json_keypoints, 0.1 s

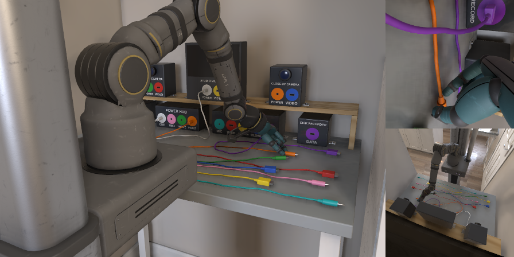R 573 -187 12, -5 -68 -73, 100 -3 -4, 9, tips 12 24 105, 13 55 106, 6 36 62. Base. Camera -379 -392 363, 84 46 -28, 47 -88 -3
{"arm": {"points": [578.6, -104.7, 99.1, 558.1, -186.4, 12.4, 587.5, -187.3, 11.2], "thumb": [12.4, 23.7, 104.5], "index": [12.7, 55.0, 105.9], "middle": [5.7, 36.4, 62.4]}, "base": [0.0, 0.0, 0.000]}

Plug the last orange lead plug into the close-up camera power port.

{"arm": {"points": [578.7, -104.5, 99.1, 561.1, -186.3, 12.3, 584.8, -187.0, 11.4], "thumb": [12.4, 27.7, 104.5], "index": [12.7, 49.0, 105.9], "middle": [5.6, 36.3, 62.4]}, "base": [0.0, -0.1, 0.000]}
